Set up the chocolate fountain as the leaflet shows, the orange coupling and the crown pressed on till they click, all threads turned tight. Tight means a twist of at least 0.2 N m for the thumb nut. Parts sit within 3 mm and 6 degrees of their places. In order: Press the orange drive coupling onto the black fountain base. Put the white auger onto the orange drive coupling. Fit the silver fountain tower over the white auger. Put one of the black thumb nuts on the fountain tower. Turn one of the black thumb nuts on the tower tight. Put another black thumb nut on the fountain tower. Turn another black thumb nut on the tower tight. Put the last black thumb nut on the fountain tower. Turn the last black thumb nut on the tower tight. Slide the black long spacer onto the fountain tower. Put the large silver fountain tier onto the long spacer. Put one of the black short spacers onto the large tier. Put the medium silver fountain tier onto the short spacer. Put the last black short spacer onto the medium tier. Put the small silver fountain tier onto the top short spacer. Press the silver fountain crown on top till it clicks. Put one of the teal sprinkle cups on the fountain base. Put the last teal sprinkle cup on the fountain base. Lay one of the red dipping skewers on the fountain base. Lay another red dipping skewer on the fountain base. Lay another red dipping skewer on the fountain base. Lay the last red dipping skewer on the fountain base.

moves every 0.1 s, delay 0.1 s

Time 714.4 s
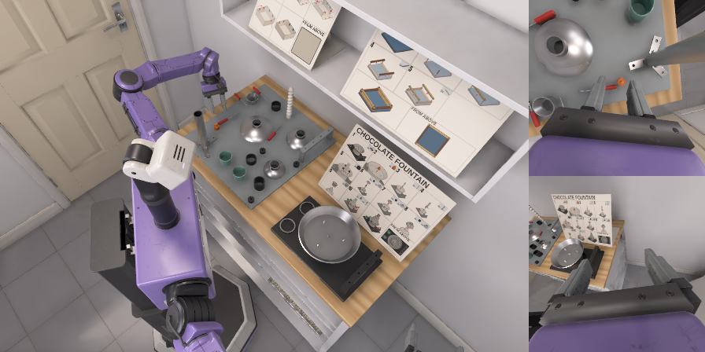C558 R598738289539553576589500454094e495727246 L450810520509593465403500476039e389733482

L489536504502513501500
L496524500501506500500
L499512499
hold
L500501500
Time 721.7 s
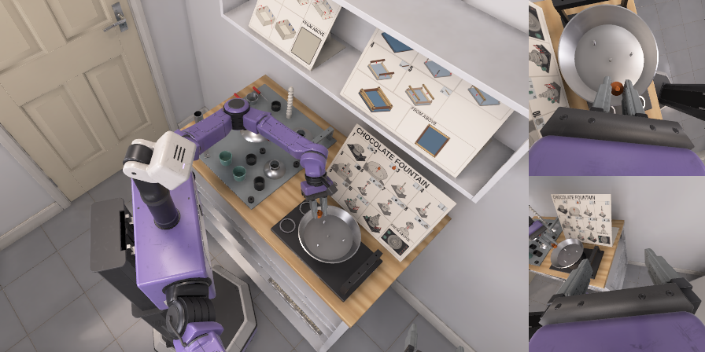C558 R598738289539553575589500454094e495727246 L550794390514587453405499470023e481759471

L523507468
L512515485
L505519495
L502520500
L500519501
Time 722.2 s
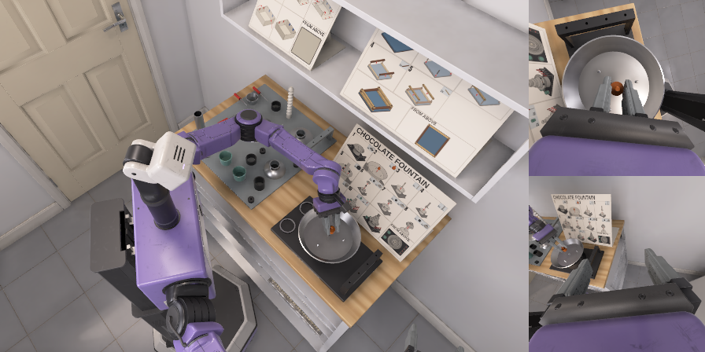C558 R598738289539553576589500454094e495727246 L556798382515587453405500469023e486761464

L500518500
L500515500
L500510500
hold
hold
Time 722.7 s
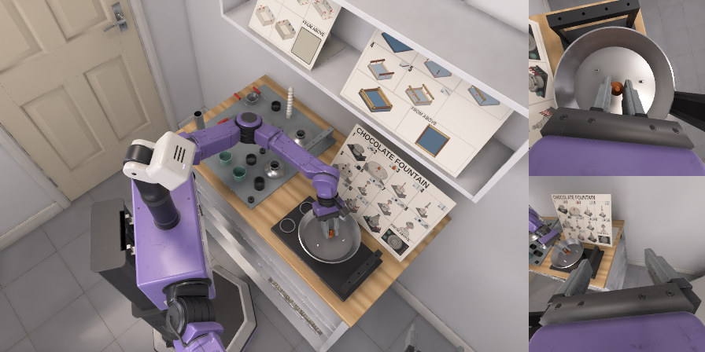C558 R598738289539553576589500454094e495727246 L556805381515587453405500469023e486764464

hold
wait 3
L499500501499500500500
L497500500
hold
L498500500
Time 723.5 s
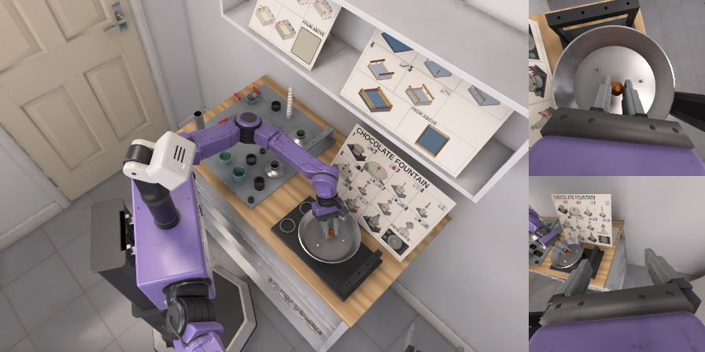C558 R598738289539553576589500454094e495727246 L556805382515586452405500469023e485764464

L499501500
L500503500
L500504500
L500504500
L500503500
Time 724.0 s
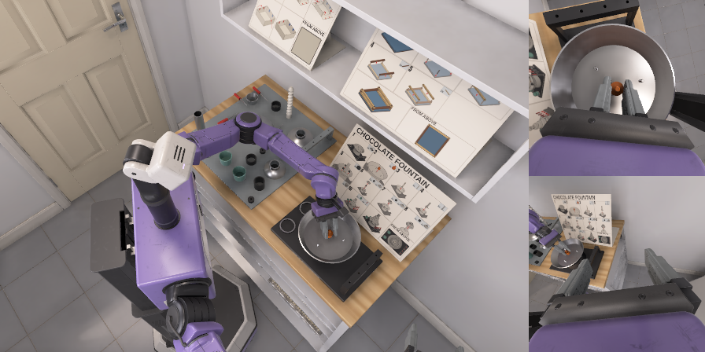C558 R598738289539553576589500454094e495727246 L555806382515586452405500469023e485765464

L500503500
hold
hold
hold
L500504500
L500507500
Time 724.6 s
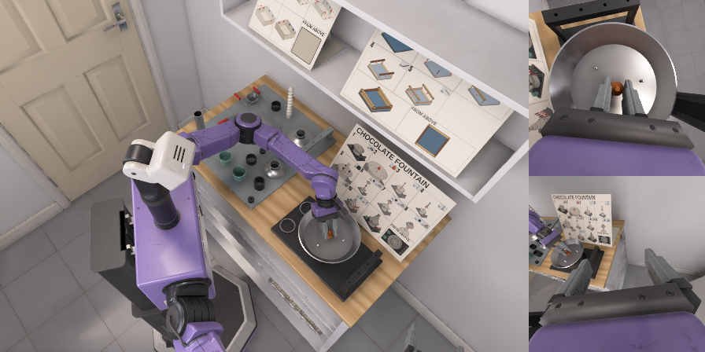C558 R598738289539553576589500454094e495727246 L555807382515586452405500469023e485765464

L500510500
L500512500
L500512500
L500513500
hold
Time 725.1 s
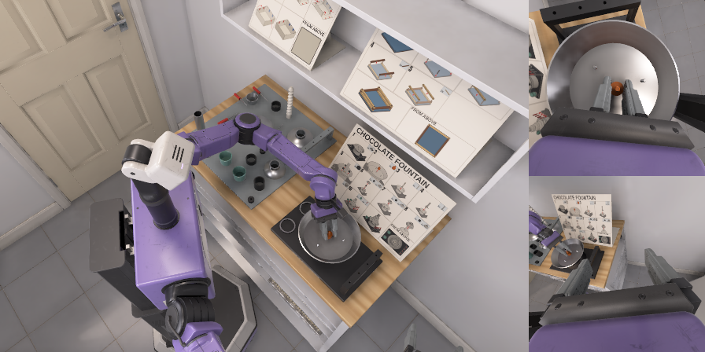C558 R597738289539553576589500454094e495727246 L555808382516586452405501469023e485766464

L500510500
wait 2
L500506500
L500504500
L500502500
L500500500
L500499500
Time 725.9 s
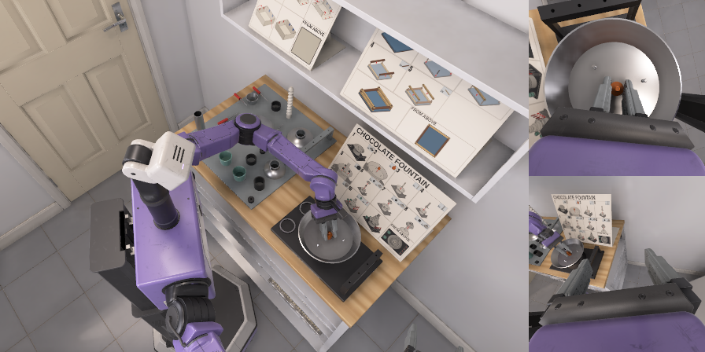C558 R598738289539553576589500454094e495727246 L555809381516586452405500469023e485766464

L500498500
hold
hold
L500498500500500500512
hold
hold
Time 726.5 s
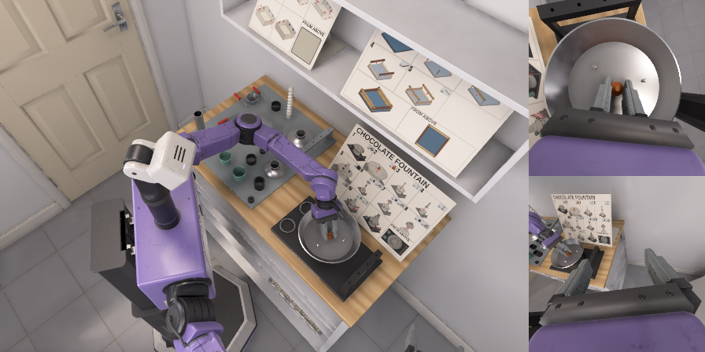C558 R598738289539553576589500454094e495727246 L556809381515587452405500469034e485766464

hold
L498494504
L496483511
L493473523499498499500
L490470536498495499500e479493527
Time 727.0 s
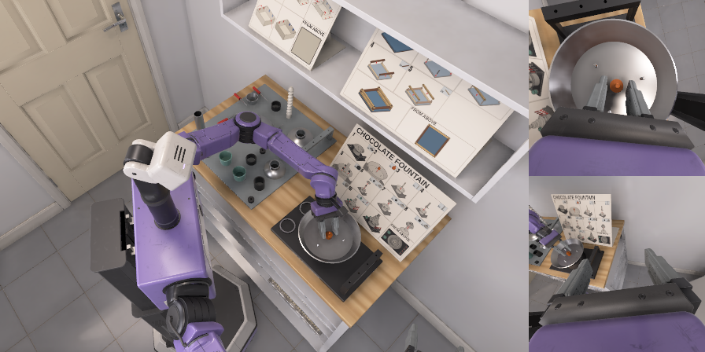C558 R598738289539553576589500454094e495727246 L555806383515587452405500469035e485765465

L486475552498490499509
L483484566497484499500
L481491577496479498500
L479496582495474498500
L479497584495470498500
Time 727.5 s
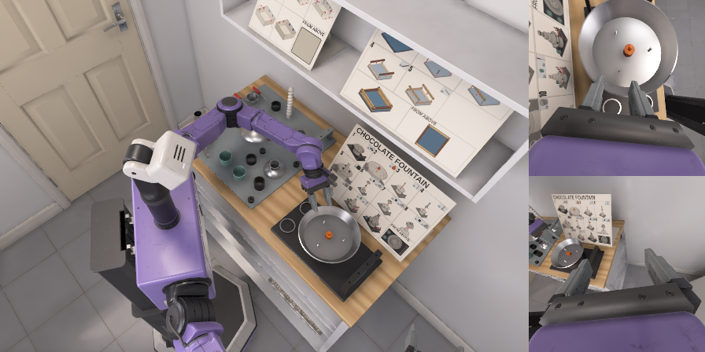C558 R598738289539553576589500455094e495727246 L548797411529583453415501448044e464762485

L478498584496468498500
L478499584497467497500
L478499584497466497500
L478500585497465496500
L478499585498465496500
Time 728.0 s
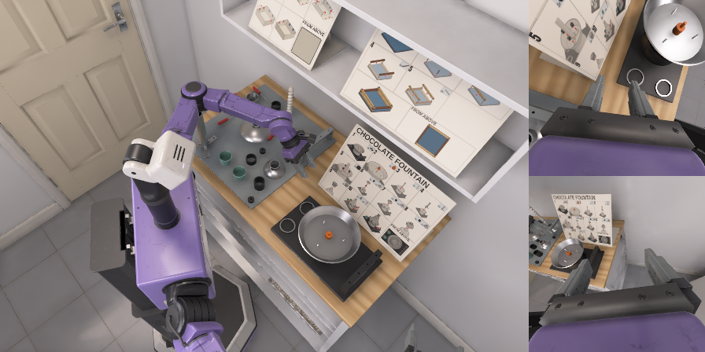C558 R598738289539553576589500455094e495727246 L539796443550580466445500417044e438758494

L478499585498465495500
L478500585499465495500
L478501586499464495500e454478491
L478501586500464494500e461480491
L478501586500464493500e467480490
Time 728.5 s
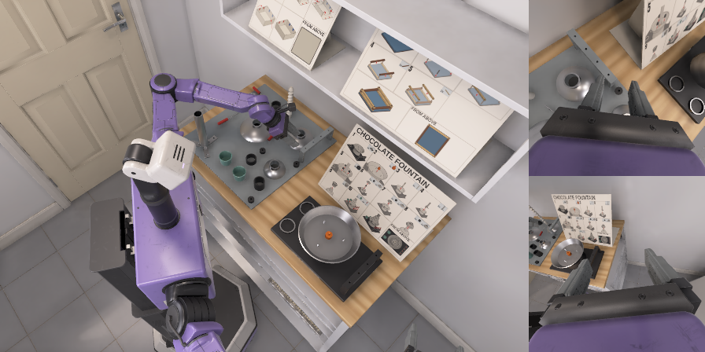C558 R598738289539553576589500454094e495727246 L529796482567574499499500400044e409746493

L478502586502464491500
L478504587503464488500
L480507586506464485500
L484511577507468485500
L491515562508474487500
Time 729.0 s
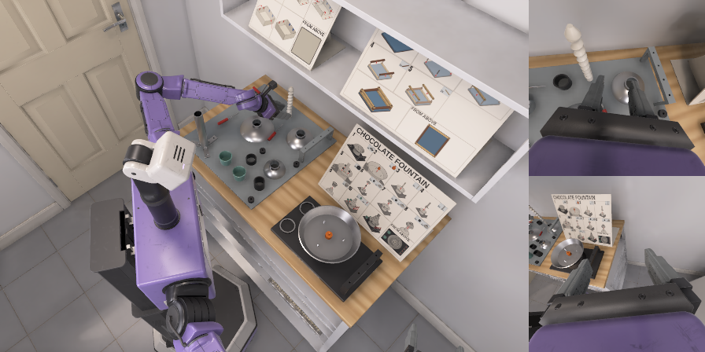C558 R598738289539553576589500454094e495727246 L520799518569561538548500412044e401743490

L497518542506483491500
L503518524504491495500
L505514511
hold
hold
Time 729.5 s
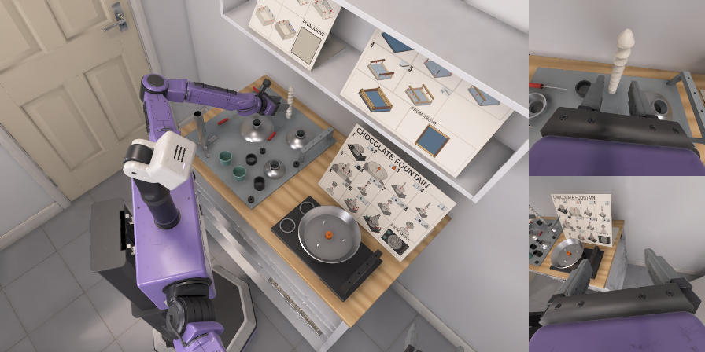C558 R598738289539553576589500454094e495727246 L520805529567553551561500420044e404747491

hold
hold
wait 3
L508506507
L516513513500499500500
L523518518
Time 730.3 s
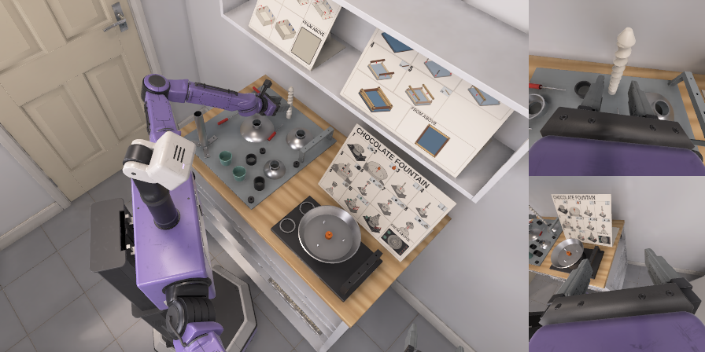C558 R598738289539553576589500454094e495727246 L521806531567553552561500421044e405747492

L523519518
L519515515
L513510510
L507505505
L503502503
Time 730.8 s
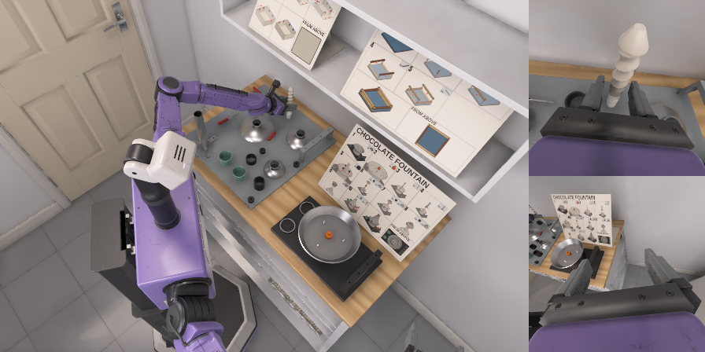C558 R598738289539553576589500454094e495727246 L529812537567553552561500421044e415752494

hold
L500500500500500500460
L500500500500500500460
L500499500500500499460
L500499500500500499490
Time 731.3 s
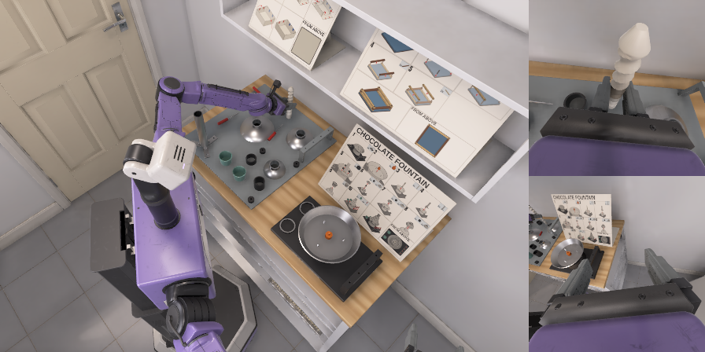C558 R598738289539553576589500454094e495727246 L529813537567553552561500421025e416753494

L500500500500500500490
L500500500500500500490
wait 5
L500489498
L501479495500501500500
L505469481500504500500
